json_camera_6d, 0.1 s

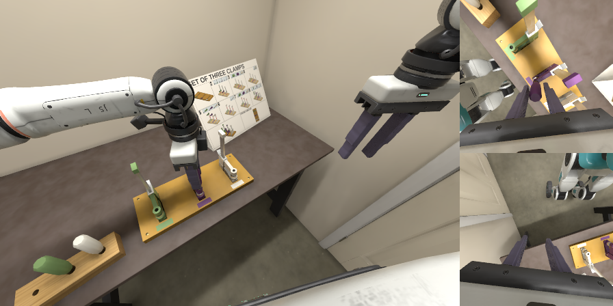R 301 -4 375, 0 69 72, -100 5 -6, 50. L -96 72 457, 0 69 72, -12 -72 69, 39. Base. Camera 1335, 0 -70 -72
{"right": {"position": [0.301, -0.004, 0.375], "rotation": [0.076, 0.718, -0.692, -0.997, 0.052, -0.055], "gripper": 0.050}, "left": {"position": [-0.096, 0.072, 0.457], "rotation": [-0.993, 0.085, -0.079, -0.116, -0.716, 0.688], "gripper": 0.039}, "base": [0.000, 0.000, 0.000]}

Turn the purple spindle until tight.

{"right": {"position": [0.301, -0.004, 0.375], "rotation": [0.076, 0.718, -0.692, -0.997, 0.052, -0.055], "gripper": 0.050}, "left": {"position": [-0.096, 0.072, 0.457], "rotation": [-0.989, 0.109, -0.104, -0.151, -0.713, 0.685], "gripper": 0.000}, "base": [0.000, 0.000, 0.000]}
